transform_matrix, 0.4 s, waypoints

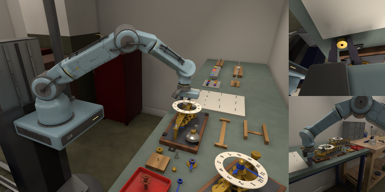R 592 352 16, 1 -1 -100, 100 -1 1, 24. Base. Camera 781 -530 461, -39 83 -41, 91 42 0
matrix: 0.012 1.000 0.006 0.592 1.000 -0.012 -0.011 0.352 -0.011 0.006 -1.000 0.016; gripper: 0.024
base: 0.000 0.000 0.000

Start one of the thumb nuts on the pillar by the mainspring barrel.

matrix: -0.075 0.997 0.007 0.596 0.997 0.075 -0.010 0.347 -0.010 0.006 -1.000 0.069; gripper: 0.000
